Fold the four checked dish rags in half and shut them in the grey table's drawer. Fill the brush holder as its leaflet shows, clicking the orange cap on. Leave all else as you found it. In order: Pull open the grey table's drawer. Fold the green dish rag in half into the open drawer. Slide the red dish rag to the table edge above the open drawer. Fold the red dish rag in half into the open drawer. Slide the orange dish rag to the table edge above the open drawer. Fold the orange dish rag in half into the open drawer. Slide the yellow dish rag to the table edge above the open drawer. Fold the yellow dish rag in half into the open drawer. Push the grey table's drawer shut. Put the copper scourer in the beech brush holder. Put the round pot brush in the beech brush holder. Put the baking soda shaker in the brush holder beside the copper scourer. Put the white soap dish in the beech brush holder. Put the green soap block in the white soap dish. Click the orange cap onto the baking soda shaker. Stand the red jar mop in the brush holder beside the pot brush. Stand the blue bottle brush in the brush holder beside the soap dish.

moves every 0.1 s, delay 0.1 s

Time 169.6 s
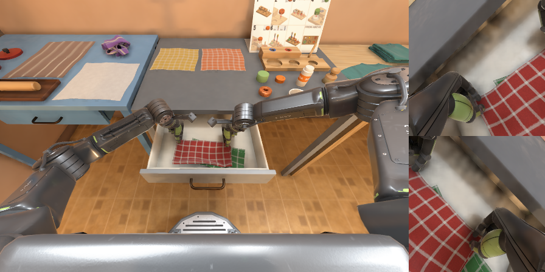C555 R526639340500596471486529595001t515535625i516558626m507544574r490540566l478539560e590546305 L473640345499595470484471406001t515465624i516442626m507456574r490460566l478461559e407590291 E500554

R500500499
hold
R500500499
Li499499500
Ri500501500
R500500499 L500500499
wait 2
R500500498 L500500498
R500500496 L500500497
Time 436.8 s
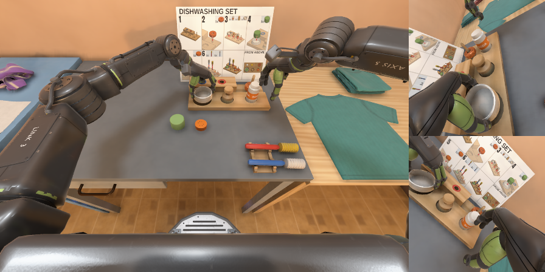C554 R554582359500600500485500599066t515506625i523587625m506587625r490540566l479539560e614528282 L495603379501600500409500458072t516497625i524409625m506410625r490457556l478458551e426555311 E500554

hold
L499499498
L499500497
L498502497
L498503497
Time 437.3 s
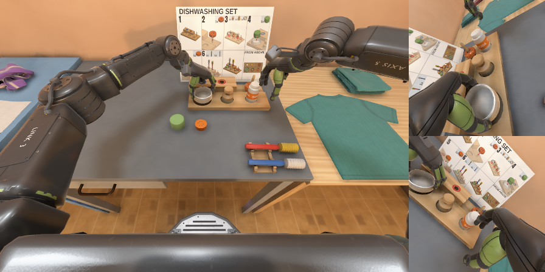C554 R554582359500600500485500599066t515506625i523587625m506587625r490540566l479539560e614528282 L495603379501600500409501458072t516497625i524409625m506410625r490457556l478458551e426556311 E500554

L499502498
L500502499
L500502499
L499503499
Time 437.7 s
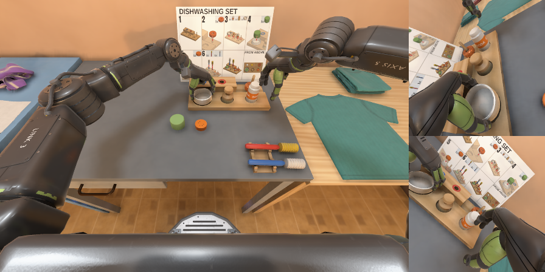C554 R554582359500600500485500599066t515506625i523587625m506587625r490540566l479539560e614528282 L494605378501600500409500458072t516497625i524409625m506410625r490457556l478458551e425557311 E500554

L499503499
L499503499
L499503498
L499504498
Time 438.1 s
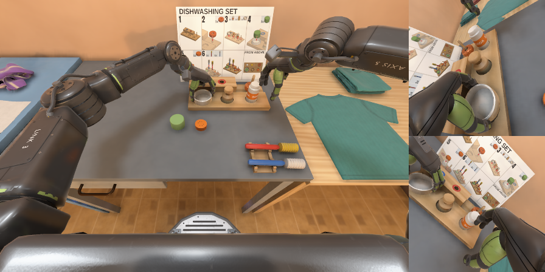C554 R554582359500600500485500599066t515506625i523587625m506587625r490540566l479539560e614528282 L494607378501600500409501458072t516497625i524409625m506410625r490457556l478458551e425558311 E500554

L499503499
L499498499
Lt500479499
hold
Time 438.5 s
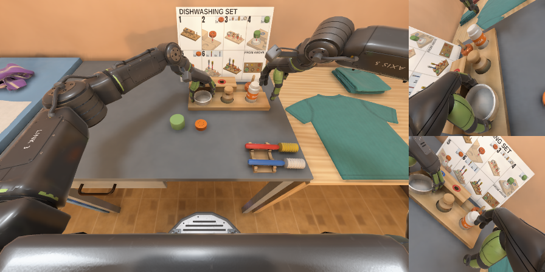C554 R554582359500600500485500599066t515506625i523587625m506587625r490540566l479539560e614528282 L494608378500600500409500458072t516497625i524409625m506410625r490457556l478458551e426558311 E500554

hold
hold
hold
L499499499t501484500i500509500m500507499
Lt500494500i500503500m500503500
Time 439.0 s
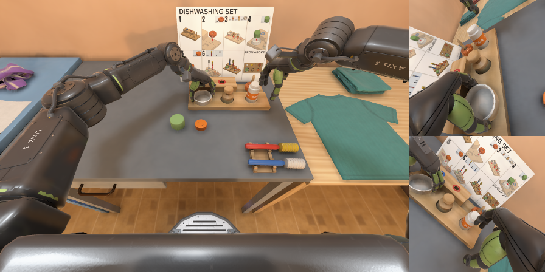C554 R554582359500600500485500599066t515506625i523587625m506587625r490540566l479539560e614528282 L494608378500600500409500458072t516497625i524409625m506410625r490457556l478458551e425558311 E500554

L499498499499500500500t500501500i500499500m500499500
Lt500503500i500497500m500497500
Lt500504500i500495500m500495500
Lt500507500i500492500m500492500r500500503l500501501
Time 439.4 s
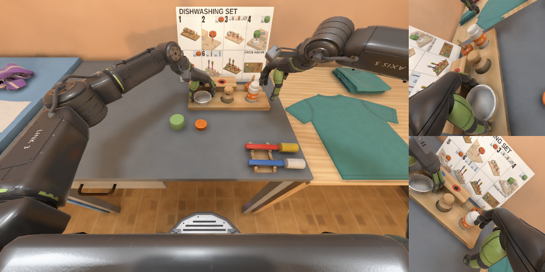C554 R554582359500600500485500599066t515506625i523587625m506587625r490540566l479539560e614528282 L494608378500600499409500458078t515500624i524407625m506407625r490457556l478458551e426558311 E500554

L499499498i500495500m500494500r500500504l501502505
Lr500501504l501501504
Lr500504505l501501506
Lr500503504
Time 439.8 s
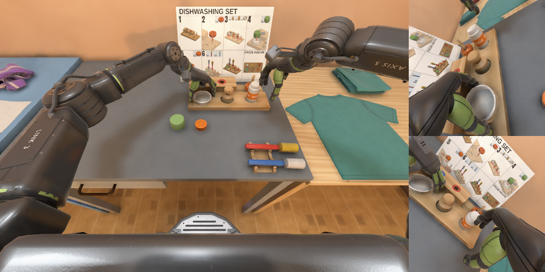C554 R554582359500600500485500599066t515506625i523587625m506587625r490540566l479539560e614528282 L494608378500600499409500458091t515506624i524401625m506401625r490458561l478460555e426558311 E500554

Lr500502503l500501504
Lr500500502l500500502
hold
Lr500499501
L499498499
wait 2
L499494499501500500500
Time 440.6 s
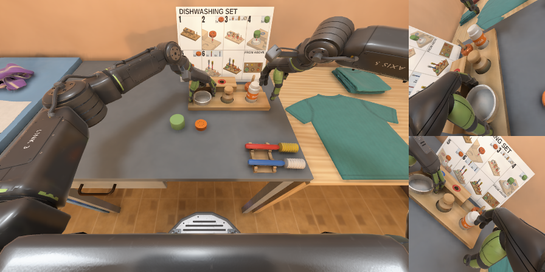C554 R554582359500600500485500599066t515506625i523587625m506587625r490540566l479539560e614528282 L494607378500600499409500458091t515506624i524401625m506401625r490460566l478461560e426558311 E500554

L500489499
L499485498
L498483496
L494482491501500500500
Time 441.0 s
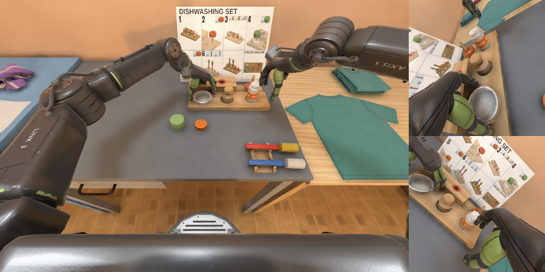C554 R554582359500600500485500599066t515506625i523587625m506587625r490540566l479539560e614528282 L494604378500600500409500458091t515506624i524401625m506401625r490460566l478461560e425556311 E500554

L491484485
L488490483
L487495482
L486498482
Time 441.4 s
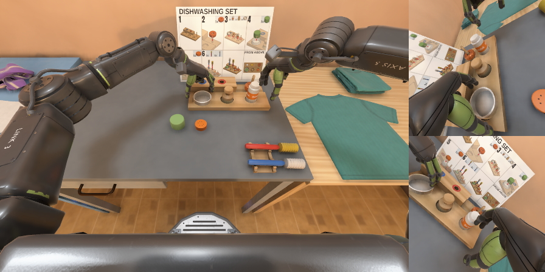C554 R553582359500600500485500599066t515506625i523587625m506587625r490540566l479539560e614528282 L491598373500600501409501458091t515506624i524401625m506401625r490460566l478461560e418554309 E500554

L486499481
L485498480e479497491
L483498480e480496491
L483498480
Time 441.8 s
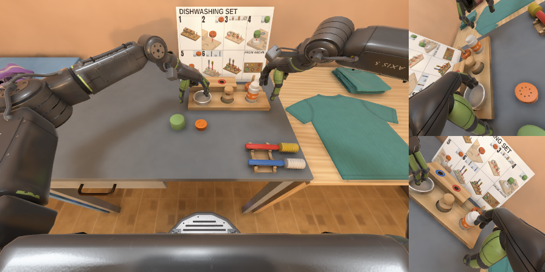C554 R554582359500600500485500599066t515506625i523587625m506587625r490540566l479539560e614528282 L486598365500600501409501458091t515506624i524401625m506401625r490460566l478461560e408553305 E500554

L484500480
L485500480
L486500480
L486502480499501501500
